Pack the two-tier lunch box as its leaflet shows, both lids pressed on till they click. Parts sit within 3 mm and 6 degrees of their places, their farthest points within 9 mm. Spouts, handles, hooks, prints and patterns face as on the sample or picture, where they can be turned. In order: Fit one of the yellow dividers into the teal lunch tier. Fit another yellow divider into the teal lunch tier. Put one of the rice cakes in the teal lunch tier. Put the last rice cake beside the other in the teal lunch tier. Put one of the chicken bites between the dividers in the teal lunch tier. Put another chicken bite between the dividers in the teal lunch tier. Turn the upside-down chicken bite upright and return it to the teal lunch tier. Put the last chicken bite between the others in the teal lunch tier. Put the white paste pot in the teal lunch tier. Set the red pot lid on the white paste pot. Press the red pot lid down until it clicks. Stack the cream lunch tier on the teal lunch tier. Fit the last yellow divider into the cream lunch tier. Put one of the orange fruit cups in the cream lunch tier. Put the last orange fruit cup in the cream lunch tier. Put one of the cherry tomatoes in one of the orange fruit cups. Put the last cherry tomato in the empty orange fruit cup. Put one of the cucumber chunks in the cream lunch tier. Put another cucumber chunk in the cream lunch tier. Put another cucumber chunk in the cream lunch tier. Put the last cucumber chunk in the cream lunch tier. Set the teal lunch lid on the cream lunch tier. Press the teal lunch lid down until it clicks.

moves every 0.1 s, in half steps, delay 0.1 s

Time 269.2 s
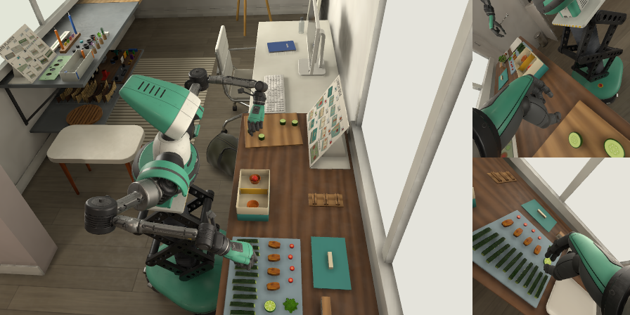C544 R491793423500600502600500509012t515533625i524560625m506560625r490540566l479539560e385732431 L504813625501600498527501596023t515480625i515427625m507457574r490459566l478461559e435764670

L503506608500470500500
L503506608500470500500
L501508607502470501500e473502502
L502510605500470500500e481500500
L503514596500472500500e488498500
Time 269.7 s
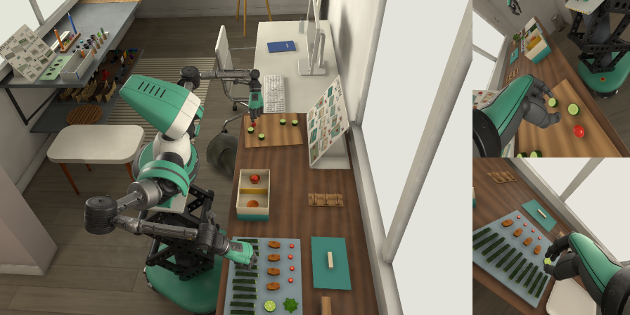C544 R491793423500600502600500509012t515533625i524560625m506560625r490540566l479539560e385732431 L505815653501600498500502600023t515480625i515427625m507457574r490459566l478461559e426763671

L501530569502482501500e496500500
L501540536503490499500
L501530513
hold
L501500498500500500500
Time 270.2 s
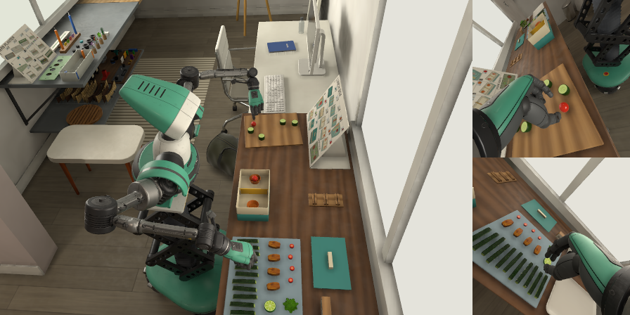C544 R491793423500600502600500509012t515533625i524560625m506560625r490540566l479539560e385732431 L505822664501600498491502600023t515480625i515427625m507457574r490459566l478461559e426763671

L499498497
L499502497
L501516498503500499500
L502534497504502500500
L499540497
L499538497
